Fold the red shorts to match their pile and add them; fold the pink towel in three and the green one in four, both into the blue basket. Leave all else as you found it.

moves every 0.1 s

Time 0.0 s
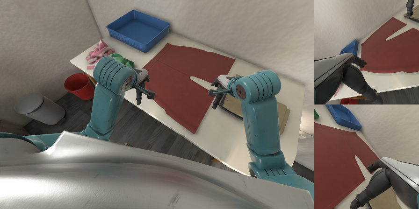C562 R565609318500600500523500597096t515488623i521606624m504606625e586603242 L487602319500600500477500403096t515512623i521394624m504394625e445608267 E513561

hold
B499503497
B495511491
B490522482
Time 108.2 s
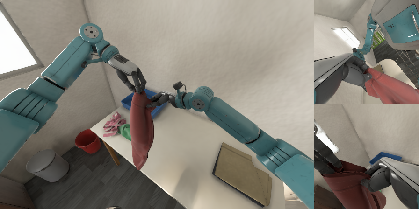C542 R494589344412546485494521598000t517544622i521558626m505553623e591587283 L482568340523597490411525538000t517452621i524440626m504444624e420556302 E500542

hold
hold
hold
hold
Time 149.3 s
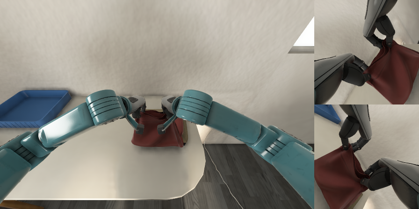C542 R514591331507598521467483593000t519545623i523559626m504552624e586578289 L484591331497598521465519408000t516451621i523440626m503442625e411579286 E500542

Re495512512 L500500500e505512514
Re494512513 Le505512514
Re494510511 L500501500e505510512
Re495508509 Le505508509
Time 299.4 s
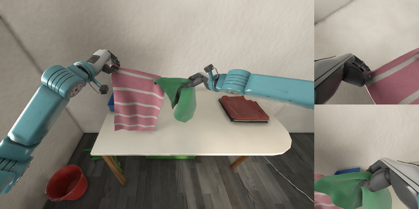C542 R536579368426562527534500594000t516542623i522555626m504553624e616542282 L458557368519567572482574435000t518455622i523442626m505448624e401585277 E500542

hold
hold
hold
hold
hold
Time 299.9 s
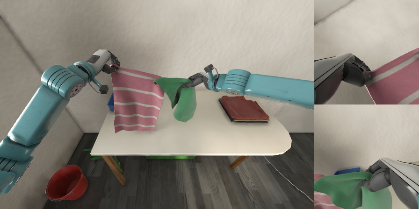C542 R536579368426562527534500594000t516542623i522555626m504553624e616542282 L458557368519567572482574435000t518455622i523442626m505448624e401585277 E500542

R517503501
R530506501
R526506500t504535481
R514504500
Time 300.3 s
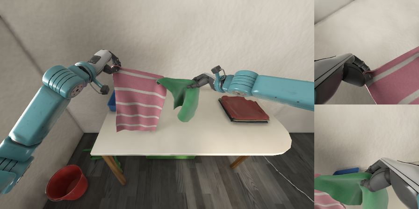C542 R542580368425561527534500594000t517541623i523555626m504553624e619542279 L460557368520567571482574435000t519455622i523442626m505448624e401585277 E500542

Rt504535480
Rt504535480
hold
L494497500500499501500
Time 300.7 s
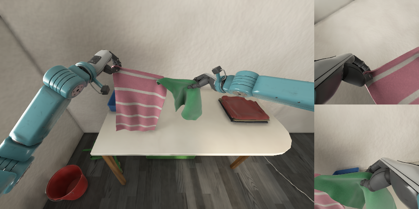C542 R542580368426561527534500594000t517541623i523555626m504553624e619542279 L460557368520567571482574435000t519455622i523442626m505448624e402585277 E500542

hold
hold
hold
hold
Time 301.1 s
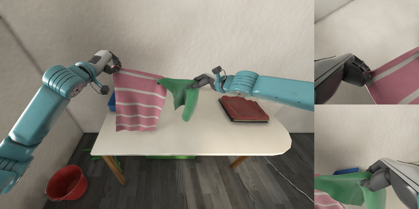C542 R542580368426561527534500594000t517541623i523555626m504553624e619542279 L460557367520568571482574435000t519455622i523442626m505448624e401585277 E500542

hold
hold
hold
hold
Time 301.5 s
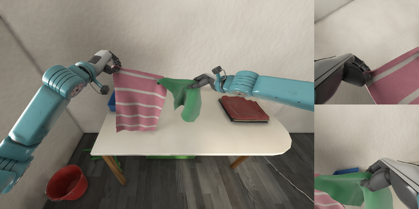C542 R542580368426561527534500594000t517541623i523555626m504553624e619542279 L460557367520568571482574435000t519455622i523442626m505448624e401585277 E500542

hold
hold
hold
hold
